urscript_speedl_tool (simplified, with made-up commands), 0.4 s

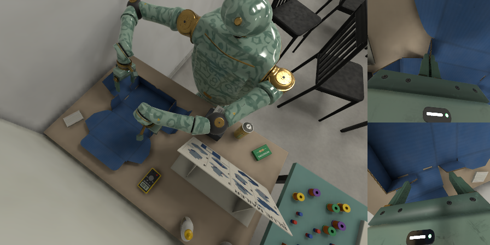R -269 797 514, -18 95 -26, -54 -32 -78, 97. L -109 822 267, 2 100 1, -82 1 57, 2. Base. Camera 897, 6 93 35, 100 -7 0

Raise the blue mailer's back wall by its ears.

right: speedl(in_tool([0.000, 0.000, 0.000, 0.00, 0.00, 0.00]), a=5)
right: rq_move(26)
left: speedl(in_tool([-0.056, 0.000, -0.022, 0.02, 0.73, -0.02]), a=5)
left: rq_move(255)
set_base([0.000, 0.000, 0.000])
